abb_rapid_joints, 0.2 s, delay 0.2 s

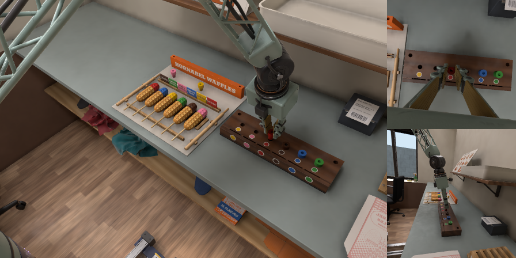R joints 22 51 94 17 21 -35, 900 -308 874, 27 1 -96, -3 -100 -2, 23. Torso joints 154. Camera 252 -576 1622, 48 47 -74, 65 -76 -7
MoveAbsJ [21.7,50.7,94.4,17.0,21.2,-34.8], vmax, fine, tool0;
g_MoveTo 22.9;
Set_torso [154.5];

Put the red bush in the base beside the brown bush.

MoveAbsJ [21.5,51.1,94.9,16.4,19.8,-34.3], vmax, fine, tool0;
g_MoveTo 0.2;
